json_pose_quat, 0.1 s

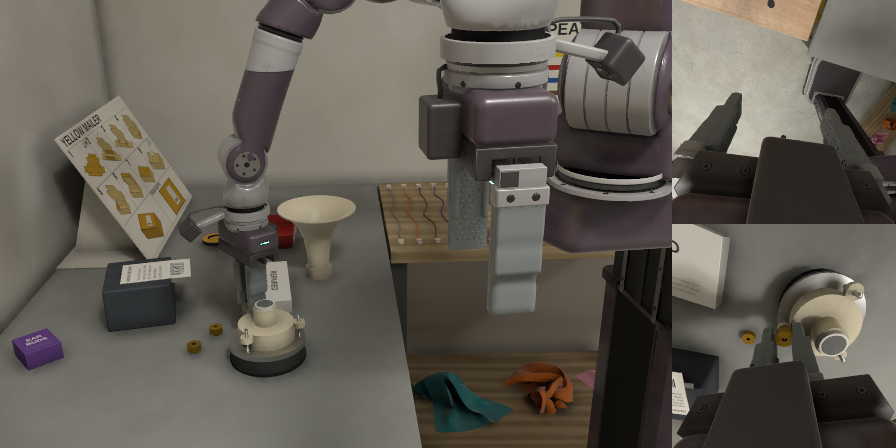R 470 -99 899, 1 0 -100, -54 84 0, 21. L 277 461 1195, -1 0 -100, 0 -100 0, 94. Base. Camera 416 905 1399, -7 -93 -36, -100 9 -3
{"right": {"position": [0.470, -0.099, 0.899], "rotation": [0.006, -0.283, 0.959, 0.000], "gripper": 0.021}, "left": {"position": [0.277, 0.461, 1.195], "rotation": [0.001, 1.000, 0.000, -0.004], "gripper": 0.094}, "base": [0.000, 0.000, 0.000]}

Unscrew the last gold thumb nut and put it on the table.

{"right": {"rotation": [0.004, -0.482, 0.876, 0.001], "gripper": 0.015}}
